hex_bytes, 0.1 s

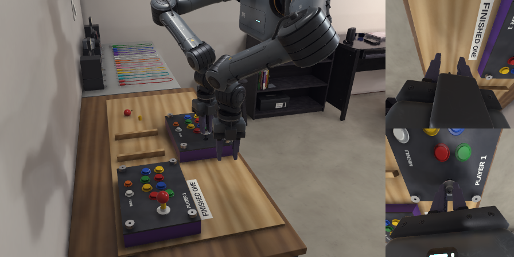R 47 612 1167, 0 100 0, 91 0 41, 17. L 106 579 924, 0 100 0, -100 0 -9, 40. Base. Camera 720, 0 46 89, 100 0 0

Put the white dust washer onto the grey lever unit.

8027FE806800800800E1E800800800800800800938800800800
